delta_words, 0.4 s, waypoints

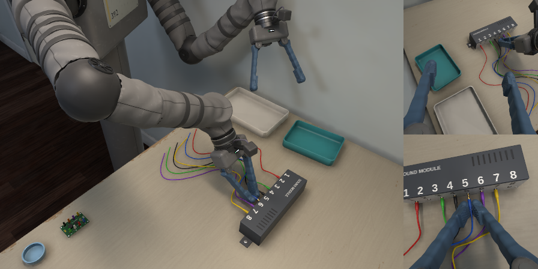R 130 698 505, 42 83 -37, -66 0 -75, 4. L 211 507 748, 18 73 -66, -98 5 -21, 124. Camera 718, 0 69 73, 100 0 0

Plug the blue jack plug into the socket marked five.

R right 4 near 4 tipaway 0 close 4 L right 0
